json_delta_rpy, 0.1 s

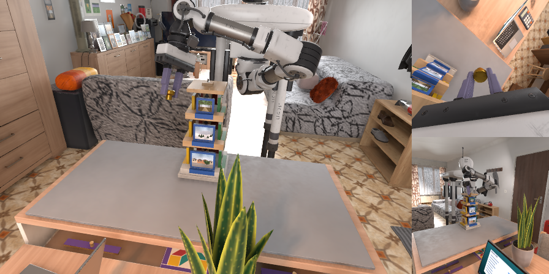R 655 -239 354, 42 -11 -90, 70 -59 40, 28. Base. Camera 1321 -32 568, -88 -13 -46, -16 99 3

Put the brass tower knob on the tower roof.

{"arm": {"position": {"x": -22.6, "y": 14.5, "z": 13.9}, "rotation": {"roll": 0.1, "pitch": 3.7, "yaw": 1.6}, "grip": 0.00}}
